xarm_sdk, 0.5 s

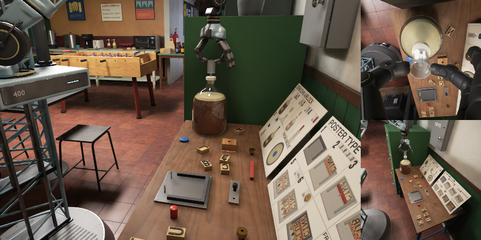R 547 640 348, -1 0 -100, 100 8 -1, 32, tips 0 -30 158, 30 95 176, 0 26 159, -30 95 176. Camera 983 -486 505, -44 82 -35, 88 47 0
arm.set_servo_cartesian([546.9, 640.4, 347.5, -179.5, 0.2, 94.7])
arm.set_gripper_position(181)
arm.move_thumb(0.0, -30.0, 157.5)
arm.move_index(30.3, 94.8, 176.1)
arm.move_middle(0.0, 25.8, 159.4)
arm.move_ring(-30.3, 95.3, 175.6)

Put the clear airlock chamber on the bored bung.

arm.set_servo_cartesian([547.3, 640.2, 334.6, -179.5, 0.1, 94.7])
arm.set_gripper_position(98)
arm.move_thumb(0.0, -22.8, 154.6)
arm.move_index(30.3, 95.1, 175.9)
arm.move_middle(0.0, 14.6, 154.8)
arm.move_ring(-30.3, 95.4, 175.5)
